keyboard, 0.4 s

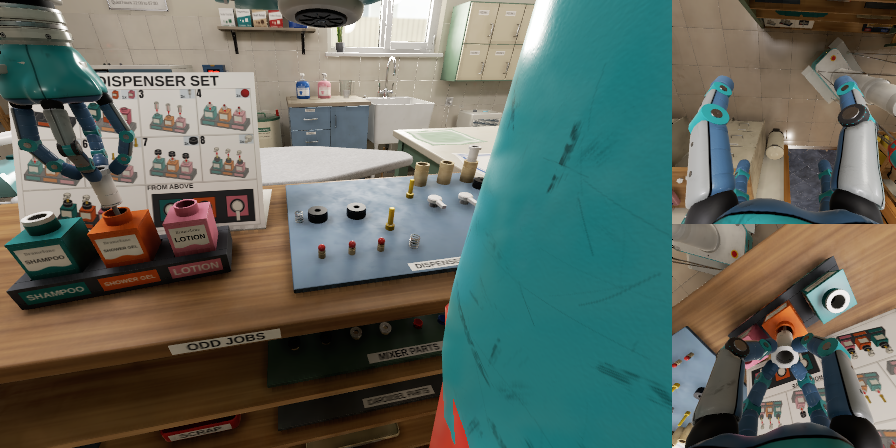R -298 110 320, 0 100 0, -45 0 89, 25, tips 0 -19 122, 20 0 122, 0 19 122, -18 0 123. L -456 -44 -141, 0 100 0, 53 0 85, 126, tips 0 73 123, 73 0 123, 0 -73 123, -73 0 123. Base. Head -58 31. Camera 279, 0 52 86, 100 0 0

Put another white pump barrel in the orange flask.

R> d1 f28 x15 index 0 -1 0 ring 0 -1 -1
